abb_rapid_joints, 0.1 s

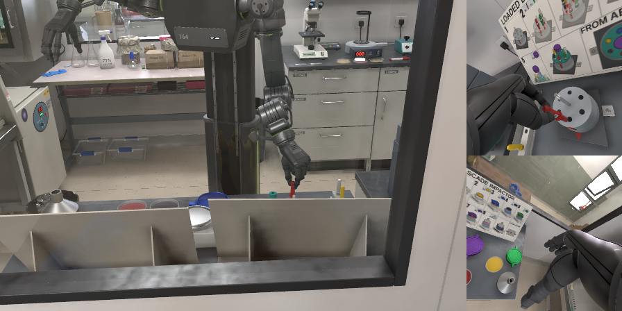R joints 120 55 -109 115 75 -69 64, 531 -204 464, 0 0 -100, 100 0 0, 81, tips 13 -10 103, 18 89 104, 3 90 105, -11 90 102, -24 88 86. L joints -2 8 16 105 -18 -79 45, 427 411 120, 0 0 -100, -50 -86 0, 1, tips 13 -30 104, 14 -49 106, 5 -38 53, -9 -35 47, -18 -35 43. Torso joints 891. Base. Camera 1489 696 718, -83 -36 -42, -39 92 -3
T_ROB_R: MoveAbsJ [120.0,54.5,-109.4,114.6,75.0,-69.2,63.6], vmax, fine, tool0;
T_ROB_R: g_MoveTo 80.6;
T_ROB_R: Set_thumb [12.5,-10.4,103.3];
T_ROB_R: Set_index [17.8,89.0,104.3];
T_ROB_R: Set_middle [3.3,89.6,105.3];
T_ROB_R: Set_ring [-10.6,89.9,102.2];
T_ROB_R: Set_little [-23.7,87.8,85.8];
T_ROB_L: MoveAbsJ [-2.1,7.8,16.4,105.4,-17.9,-78.9,44.6], vmax, fine, tool0;
T_ROB_L: g_MoveTo 0.9;
T_ROB_L: Set_thumb [12.7,-30.1,104.1];
T_ROB_L: Set_index [13.9,-49.4,105.6];
T_ROB_L: Set_middle [5.3,-37.9,53.1];
T_ROB_L: Set_ring [-8.6,-35.1,47.3];
T_ROB_L: Set_little [-18.2,-34.6,43.2];
Set_torso [891.2];
Set_base [0.0,0.0,0.0];

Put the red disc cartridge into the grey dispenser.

T_ROB_L: MoveAbsJ [-2.0,7.4,16.1,104.2,-18.2,-77.7,45.2], vmax, fine, tool0;
T_ROB_L: g_MoveTo 0.0;
T_ROB_L: Set_thumb [13.8,-42.5,100.3];
T_ROB_L: Set_index [15.5,-37.0,101.3];
T_ROB_L: Set_middle [5.3,-37.9,52.9];
T_ROB_L: Set_ring [-9.0,-35.4,47.0];
T_ROB_L: Set_little [-17.9,-34.7,43.0];
